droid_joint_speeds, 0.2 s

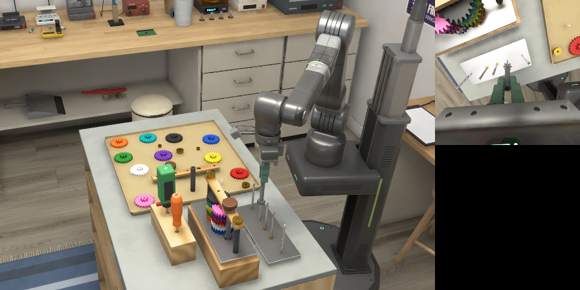R joints -58 33 67 1 81 59, 370 423 178, -1 0 -100, -2 -100 0, 11. Torso joints 393. Base. Camera 676 1633 1084, -12 -83 -55, -99 12 3

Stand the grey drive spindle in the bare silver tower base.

[0.01, 0.04, 0.07, 0.00, -0.11, -0.01, 1.00, 0.000, 0.000, 0.000, 0.00]
